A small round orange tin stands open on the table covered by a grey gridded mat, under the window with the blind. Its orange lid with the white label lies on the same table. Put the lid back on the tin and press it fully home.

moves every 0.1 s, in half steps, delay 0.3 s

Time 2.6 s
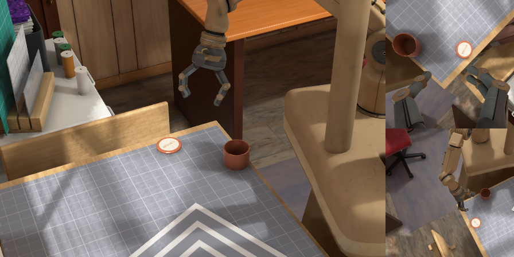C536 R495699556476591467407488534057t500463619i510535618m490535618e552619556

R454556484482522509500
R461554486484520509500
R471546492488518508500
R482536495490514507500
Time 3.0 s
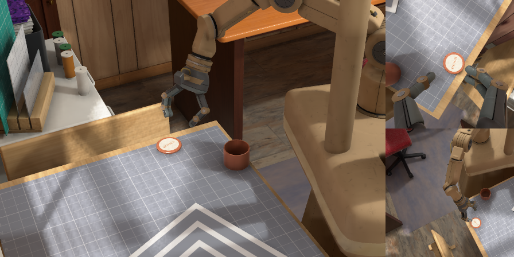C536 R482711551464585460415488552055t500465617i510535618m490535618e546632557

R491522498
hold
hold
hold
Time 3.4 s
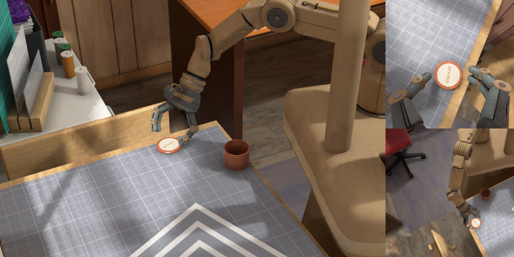C536 R476720549456579458422490562062t500461617i510538618m490538618e543643557

hold
hold
R504500501
R507500502
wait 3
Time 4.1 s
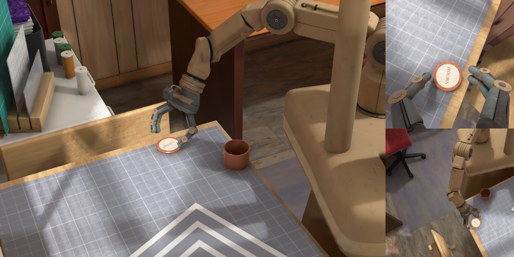C536 R476720549456579458422489562062t500461617i510538618m490538618e542644557

R506508498
R505516495
R505520495
R504520499
R504516501
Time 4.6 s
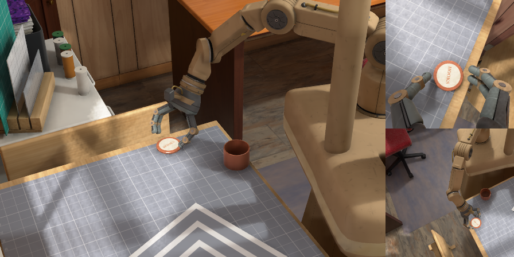C536 R476721549456579458422489562062t500461617i510538618m490538618e542644557

R503510503
Rt500503496i500495493m500495493
Rt500509492i500490491m500490491
R503508503t500508498i500498500m500498500
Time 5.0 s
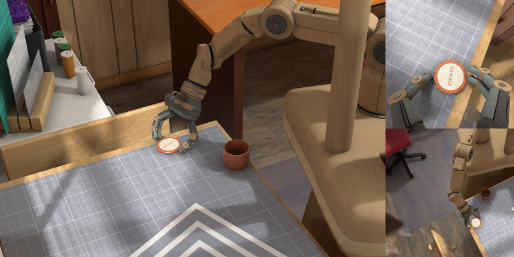C536 R477724548456579457422490562061t500462616i510538618m490538618e542647557

Rt500504502i500500503m500500503
Rt500502503m500500504
Rm500497501
Ri500499499m500497499
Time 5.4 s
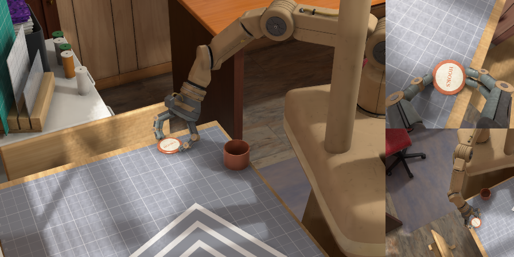C536 R477725548456579457422490562053t500465612i510532613m490533613e542648557

Rt500504500
Rt500504499i500499498
hold
Rt500504499m500497499
hold
Rm500497499
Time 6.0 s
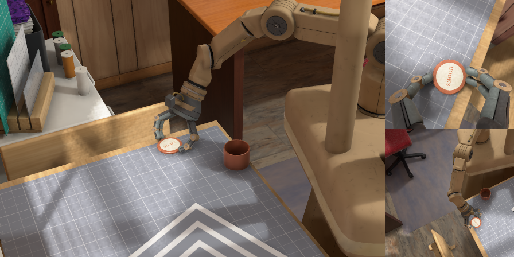C536 R477725548456579457422490562053t500465613i510531614m490533614e542648557

Rt500504499i500499499m500497499
hold
R502502501
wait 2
R502500501
hold
Rt500504499m500496498
hold
R502498501m500497499
R504492501t500505499i500499499
R506482500
R514468498m500496499
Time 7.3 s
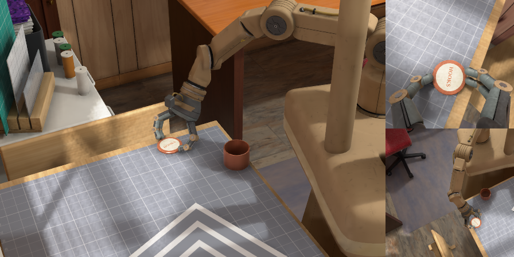C536 R476725548455579458422489562051t500466612i510530613m490532612e542647557

R527458492500494500500t500504498i500499499m500494498
R546454485500488500500t500505498i500498499m500493498
R564458476500486500500t500506498
R577466470499484498500i500498499m500492498
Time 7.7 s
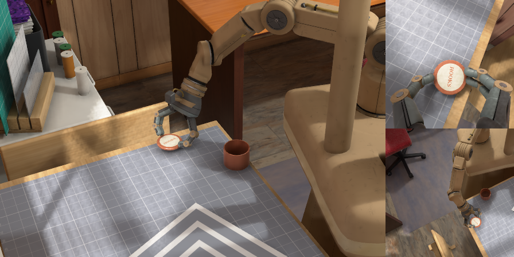C536 R477721548455579458422489562049t500467612i510529612m490533612e543643557

R583476469499482498500t500507498i500498499m500491497
R584486468499482498500t500509496i500496497m500489495
R586496467501482498500m500488495
R583502470501484498500
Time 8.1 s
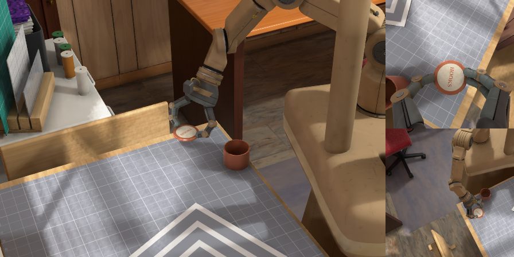C536 R489712543460579454417489554048t500468611i510527611m490534612e547627556

R572506474499486498500t500510496i500498499m500485495
R557508480499488498500
R544510486499490498500
R529508492
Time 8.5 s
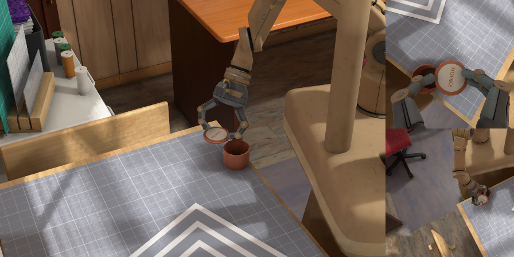C536 R507710535466580451411488544046t500468610i510524608m490535611e552618554

R513506496499496498500
hold
hold
hold
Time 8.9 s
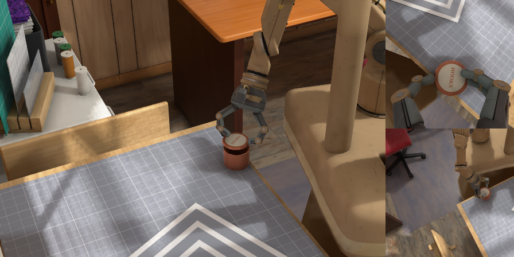C536 R516711532469580449408489538046t500469609i510523608m490535611e554616554

hold
hold
hold
R501500504
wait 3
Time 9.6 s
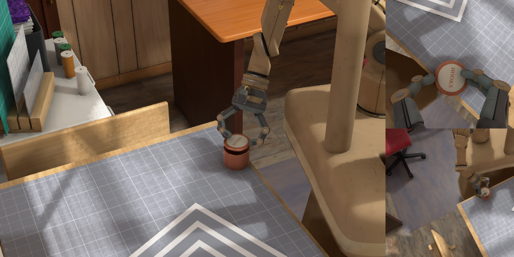C536 R517711531470581449408490537046t500469609i510523608m490535611e554617554

R502506499502500501500
R501512498
R502512499502500501500
R501508502
R502506501
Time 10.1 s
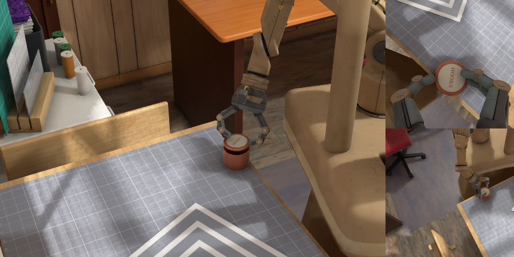C536 R517712531470581449408489537046t500469609i510523608m490535611e553617553

R503504503t500507498m500487496
Rt500503499m500496499
R501502504t500500501i500501500m500501501
Rt500499501i500502500m500502502
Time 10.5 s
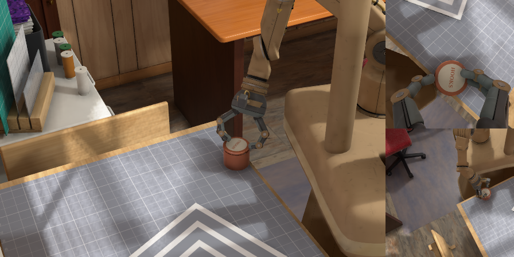C536 R516714531470581450408488537046t500469609i510523608m490535611e552618553

Rt500497503i500503500m500503503
Rt500497503i500503500m500503504
Rt500494507i500507504m500506508
Rt500495507i500509508m500504508
Rt500497504m500501504
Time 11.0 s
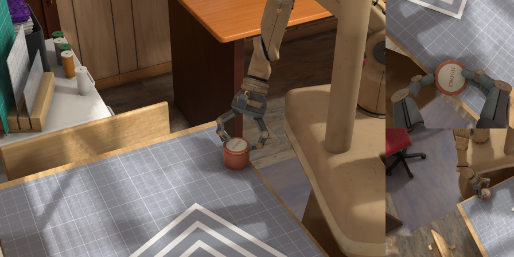C536 R516714531470581450408488537050t500467611i510525608m490538613e552618553

Ri500508506m500496499
Rt500500499m500495497
hold
R502500501
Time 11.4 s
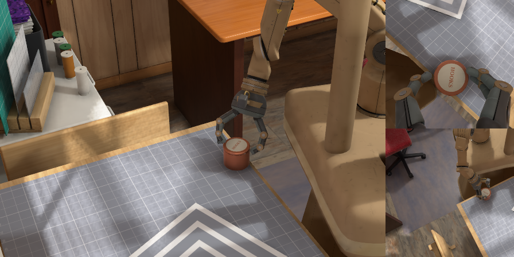C536 R516714531470581450408488537062t500462618i510534615m490542620e552618553

R501496502
R499490504
R499486504
R501486504t500501498i500497497m500497497
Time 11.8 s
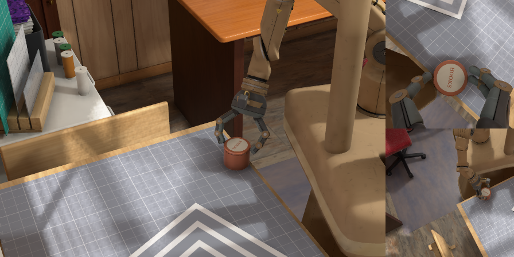C536 R516714531470581450408488537062t500461617i510538617m490538618e552618553

R501490502499498502500t500506494i500491492m500491492
R500496500497496505500t500511492i500488492m500488492
R500502500495496505500i500490495m500490495
R502504501495496505500t500506496i500497498m500498498
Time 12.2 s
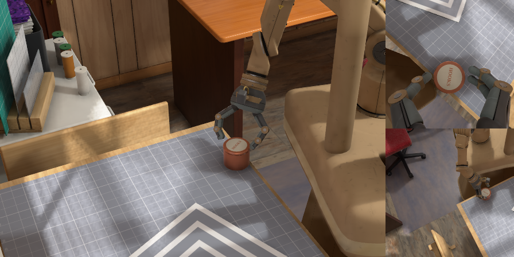C536 R516711531470581450408488537059t500462616i510536616m490536616e554616553

R502508501497496505500t500503498i500497499m500497499
R502510501497496505500t500502501i500499500m500499500
R501508502t500495505i500496499m500495499
R501506502t500502500i500499500m500499500
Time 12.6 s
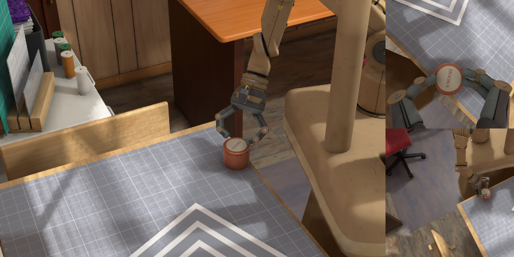C536 R516711531468579447407485534039t500473608i510526609m490526610e553617554

hold
hold
hold
R503504503
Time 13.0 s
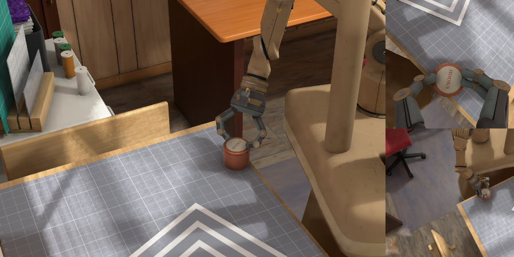C536 R515712531468578446407484533037t500472610i510524609m490524609e552619555

R503508503
R502510501
R502510501
R502512501t500499501
R501514502m500499500
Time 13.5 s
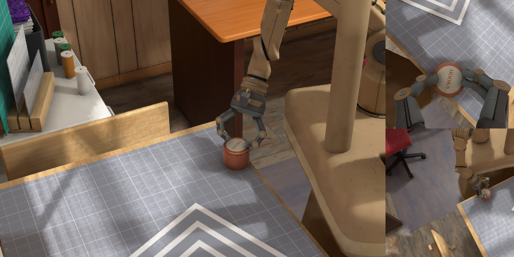C536 R515713531467578446407484533034t500475608i510524609m490524609e552619555

R500516500i500499500
R498516501
hold
hold
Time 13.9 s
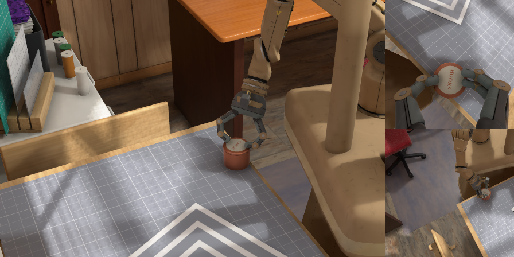C536 R516714530467578446407484533034t500476606i510524609m490525608e551620555

R501506504
R504496507m500499502
R503484510t500492510i500507508m500506509
R501470510t500475517i500525515m500524515
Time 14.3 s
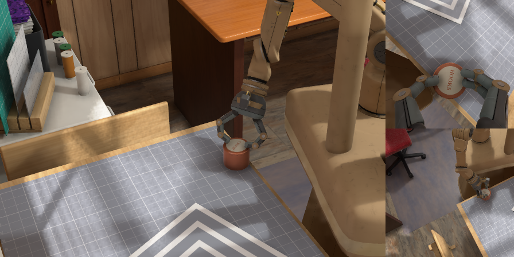C536 R516714530468578446407484533033t500476605i510523609m490526607e551620555

R500454516t500464513i500533513m500531513
R497442526t500473507i500530506m500529506
R493436533t500483500
R494440537t500493499i500508499m500508499
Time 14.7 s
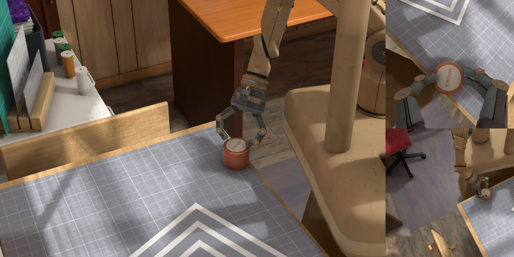C536 R515711532468578446407484533050t500468616i510532617m490533617e554617555

R497452532
R496466524m500501500
R498482515
hold
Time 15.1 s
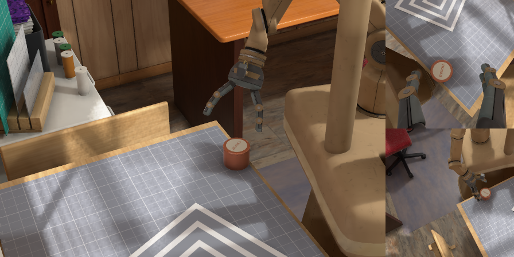C536 R514697538467578446407484533106t500438623i510561623m490562623e561610554

hold
hold
hold
hold
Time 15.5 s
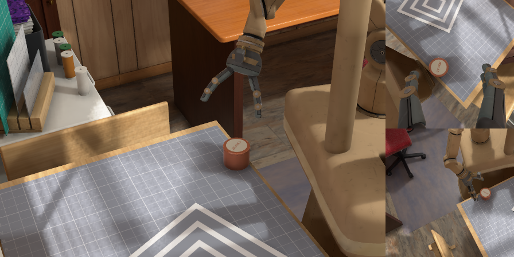C536 R513692541467578446407484533106t500437622i510562623m490563623e563608555

hold
hold
hold
hold
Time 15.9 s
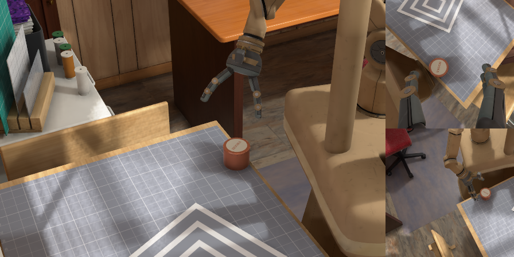C536 R513692541468578446407484533106t500437622i510562623m490563623e563608555

hold
hold
hold
hold
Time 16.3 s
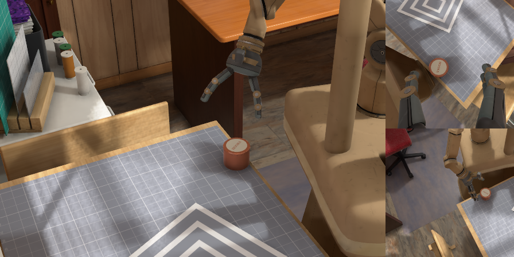C536 R513692541468578446407484533106t500437622i510562623m490563623e563608555

done
